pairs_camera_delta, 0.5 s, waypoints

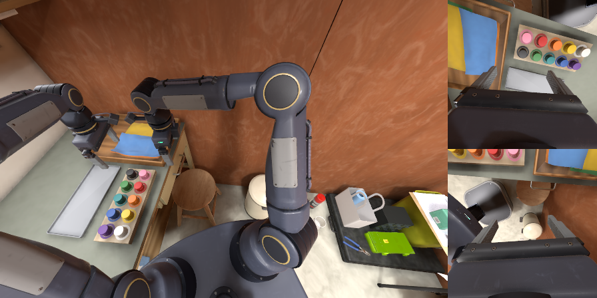R -186 -1 592, 0 60 80, -5 -80 60, 108. L -404 10 584, 0 60 80, 6 80 -60, 108. Base. Camera 675, 0 -60 -80

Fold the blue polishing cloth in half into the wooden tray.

done
